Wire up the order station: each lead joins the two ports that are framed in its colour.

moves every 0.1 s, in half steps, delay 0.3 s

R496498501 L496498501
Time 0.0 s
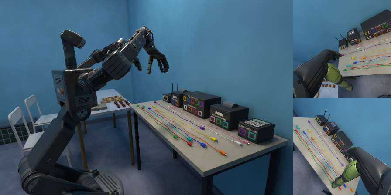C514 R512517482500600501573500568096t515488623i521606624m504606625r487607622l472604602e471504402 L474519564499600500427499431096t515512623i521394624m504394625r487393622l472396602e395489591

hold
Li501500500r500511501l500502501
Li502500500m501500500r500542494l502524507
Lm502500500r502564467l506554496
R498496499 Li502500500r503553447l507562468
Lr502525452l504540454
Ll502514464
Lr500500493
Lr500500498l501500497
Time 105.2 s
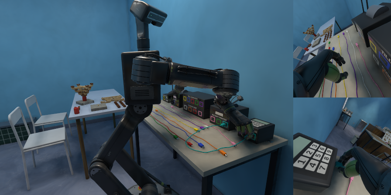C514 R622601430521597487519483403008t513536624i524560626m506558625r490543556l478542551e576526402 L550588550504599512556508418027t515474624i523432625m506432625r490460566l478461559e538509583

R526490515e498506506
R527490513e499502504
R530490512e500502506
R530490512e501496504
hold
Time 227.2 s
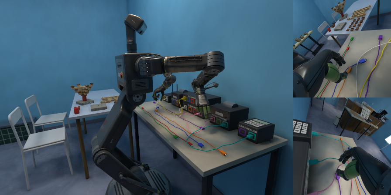C514 R587588471514599491472495404026t515526624i524567625m506567625r490540566l478539559e578508439 L520586573499599515596505474026t515474624i524433625m507433625r490460566l479461559e520501614

R497498435503536499500 L496510494500472500500
R493496434500536500500 L496508494500472500500
R491496434500536500500 L496508494501474498500
R487498432501536498500 L494510494499474497500
R485498432501536498500 L496510494499472497500
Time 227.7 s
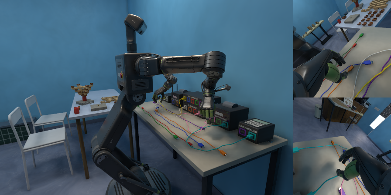C514 R587589453511599488441497420026t515526624i524567625m506567625r490540566l478539559e572508423 L520589571496599514600504500026t515474624i524433625m507433625r490460566l479461559e518504616

R483498431503534499500 L496510494501472498500
R484500435503534499500 L496510494501472498500
R484502440500536500500 L496510494501472498500
R486506442500536500500 L496508494501474498500
R487510445501534498500 L496508494501474498500
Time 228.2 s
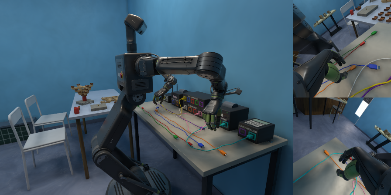C514 R583589434507599487417499444026t515526624i524567625m506567625r490540566l478539559e561509407 L519592569494599513596502526026t515474624i524433625m507433625r490460566l479461559e514507620

R488514454501532498500 L496508494499476497500
R489516463500528500500 L496508494499478497500
R493512477500520500500 L497506497501484498500
R496508486501514498500 L496502499500490500500
R496502494 L497500501500494500500
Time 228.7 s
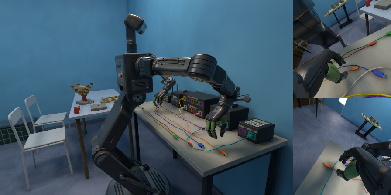C514 R580592419503599486404499474026t515526624i524567625m506567625r490540566l478539559e551511398 L519594567492599512587501549026t515474624i524433625m507433625r490460566l479461559e511509623

R496498499500502500500 L497500501
hold
hold
hold
R497498501
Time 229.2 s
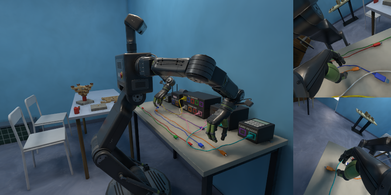C514 R579594416502599486402500483026t515526624i524567625m506567625r490540566l478539559e549511397 L518595567492599512583501555026t515474624i524433625m507433625r490460566l479461559e509510624

hold
R497498503 L497498501
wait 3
L494506511500508500500t501498500
L489514520498516499500t501493499i500503500m499502500r500500499l500500499
L483522530498524499500t500498500i500501500m499500500r501500500l500501500
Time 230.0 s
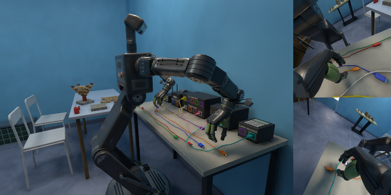C514 R579594417502599486402500482026t515526624i524567625m506567625r490540566l478539559e549511397 L518595567492599512583501555026t515474624i524433625m507433625r490460566l479461559e509510624

L481528536500528500500t500494498i499503499m500503499r500500499l500500499e503502499
Re506496502 L483530530500524500500t500501500i500501500m500501500r500500501l500500501
L489528520501518498500t500495499i500503499m500503499r500500499l500500499
L492524510t501491498i500505499m500504499r500500497l501500497
L497520503500502500500t500504501i500498501m500498501r500500501l501500500
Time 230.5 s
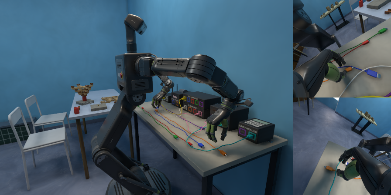C514 R579594417502599486402500482026t515526624i524567625m506567625r490540566l478539559e549511397 L515601573494599512592501539018t515468623i523436625m506434624r490460565l479461559e509511624

L497514501t500501501i500500501m500500501r500500501l500500501
L497510501t499508502i500496501m500498501
R497498501 Lr500500501l500500501
hold
Lt500496500i500504500m500504500
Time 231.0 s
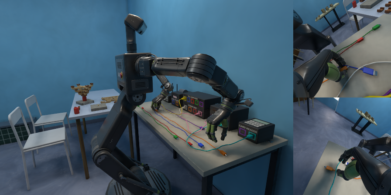C514 R579594417502599486402500482026t515526624i524567625m506567625r490540566l478539559e549511397 L514607575495599513594501533017t515468624i524437625m506435625r490460565l479461559e510514623

hold
Li500505500m500504500
Lt500497500i500505500m500504500
Lt500497500i500505500m500504500
Lt500502500i500501500m500504500
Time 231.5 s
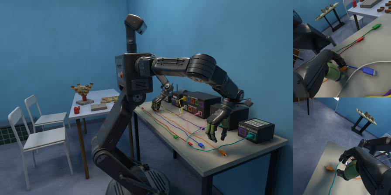C514 R579594417502599486402500482026t515526624i524567625m506567625r490540566l478539559e550511397 L514607575495599513594500533013t515467624i523439625m506439625r490460566l479461559e510515623

Lt500497499i500501499m500501499
Lt501491497i499503498m500502498r500499498l500500498
Lt501485496i499506498m500504498r500500497
Lt501486496i499507498m500505498l501500497
L498498499r500500497
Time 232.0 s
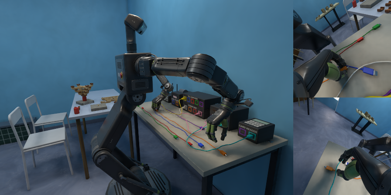C514 R579594417502599486402500482026t515526624i524567625m506567625r490540566l478539559e550511397 L514607575495599513594500533011t515467624i524441625m506441625r490460566l479461559e510515623

L497492501i499508497m499507497r500500497l501499497
L496484505
L486484523r500500497l500500498e469504523
L475488542i498507498l500500498e450508536
L469494555
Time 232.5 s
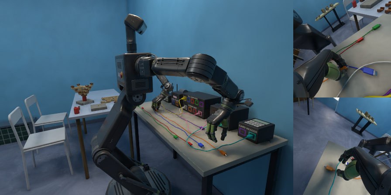C514 R579594417502599486402500482026t515526624i524567625m506567625r490540566l478539559e550511397 L514606575495599513594500533008t515465624i524442625m506441625r490460561l479460555e510514623

L468498557t502487496r500499497l500499498e445502532
L475506542e454512524
L485512526e472512514
L493512515e490512503
L496510505m500505498r499499499l500499499
